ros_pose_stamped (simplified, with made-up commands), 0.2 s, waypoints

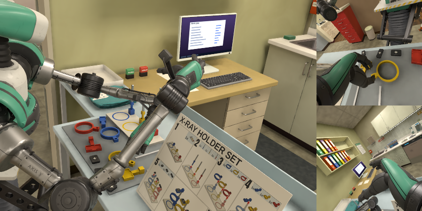R 560 -81 1291, -13 98 -16, 94 18 28, 96, tips 15 -12 123, 21 106 124, 4 106 125, -13 107 122, -28 104 102. L 451 39 892, -19 15 -97, 63 78 0, 27, tips 15 -26 124, 24 -69 125, 6 -69 125, -10 -40 66, -21 -39 60. Base. Camera 295 -970 1614, 21 87 -45, 98 -20 8
right_pose: {position: {x: 0.5596, y: -0.0811, z: 1.2914}, orientation: {x: -0.412, y: -0.640, z: -0.492, w: 0.422}}
right_gripper: {position: 0.0960}
right_thumb: {thumb_x: 0.0149, thumb_y: -0.0120, thumb_z: 0.1231}
right_index: {index_x: 0.0211, index_y: 0.1056, index_z: 0.1242}
right_middle: {middle_x: 0.0040, middle_y: 0.1063, middle_z: 0.1253}
right_ring: {ring_x: -0.0125, ring_y: 0.1067, ring_z: 0.1216}
right_little: {little_x: -0.0281, little_y: 0.1044, little_z: 0.1022}
left_pose: {position: {x: 0.4506, y: 0.0389, z: 0.8922}, orientation: {x: -0.331, y: -0.936, z: -0.042, w: 0.114}}
left_gripper: {position: 0.0274}
left_thumb: {thumb_x: 0.0150, thumb_y: -0.0264, thumb_z: 0.1243}
left_index: {index_x: 0.0239, index_y: -0.0691, index_z: 0.1251}
left_middle: {middle_x: 0.0063, middle_y: -0.0687, middle_z: 0.1250}
left_ring: {ring_x: -0.0097, ring_y: -0.0398, ring_z: 0.0662}
left_little: {little_x: -0.0212, little_y: -0.0389, little_z: 0.0596}
base: {forward: 0.0000, left: 0.0000, turn_left: 0.000}

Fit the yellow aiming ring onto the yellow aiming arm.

right_pose: {position: {x: 0.5593, y: -0.0807, z: 1.2914}, orientation: {x: -0.412, y: -0.640, z: -0.492, w: 0.422}}
left_pose: {position: {x: 0.4534, y: 0.0373, z: 0.8898}, orientation: {x: -0.331, y: -0.936, z: -0.042, w: 0.113}}
left_gripper: {position: 0.0290}
left_thumb: {thumb_x: 0.0149, thumb_y: -0.0245, thumb_z: 0.1241}
left_index: {index_x: 0.0239, index_y: -0.0690, index_z: 0.1252}
left_middle: {middle_x: 0.0063, middle_y: -0.0689, middle_z: 0.1250}
left_ring: {ring_x: -0.0098, ring_y: -0.0396, ring_z: 0.0662}
left_little: {little_x: -0.0208, little_y: -0.0389, little_z: 0.0597}
